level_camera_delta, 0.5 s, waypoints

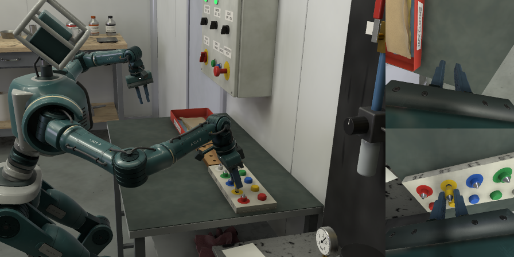R 147 624 1225, 32 94 8, -26 1 97, 18. L -207 537 1840, 20 98 6, -95 21 -25, 20. Base. Camera 679, 0 34 94, 100 -1 0

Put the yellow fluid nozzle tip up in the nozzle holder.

R499509500500500500497 L500500500499500499500 B500500500
